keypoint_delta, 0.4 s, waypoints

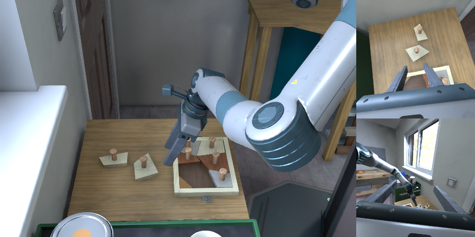R 202 345 1173, -45 7 -89, -89 8 45, 128. L -6 776 804, -37 93 1, 1 -1 100, 56. Camera 858, 2 63 78, 100 -3 0

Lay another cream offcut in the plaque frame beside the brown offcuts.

R500500500500500500500500500 L405499549472502421577501461
